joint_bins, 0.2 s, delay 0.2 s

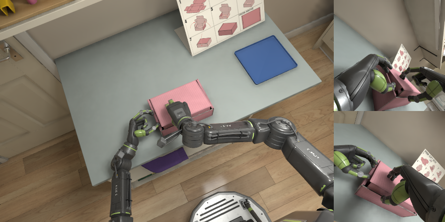R joints 62 4 -69 87 12 -89 69, 568 61 954, 22 -1 -97, 97 -2 22, 58, tips 15 10 124, 24 84 125, 6 81 125, -10 40 66, -21 39 60. L joints 37 36 -48 64 -12 38 145, 600 140 945, 5 -100 1, -99 -5 -14, 38, tips 11 -18 124, 23 -73 125, 5 -69 124, -10 -40 66, -22 -39 60. Torso joints 441. Base. Camera 227 152 1867, 38 -8 -92, -40 -91 -9

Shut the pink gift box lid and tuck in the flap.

128 128 127 128 128 128 128 154 128 128 128 128 128 128 128 129 128 128 128 128 128 128 128 126 127 128 126 127 130 124 124 129 128 128 128 128 128 128 128 128 128 128 128 128 128 128 128 128 128 128
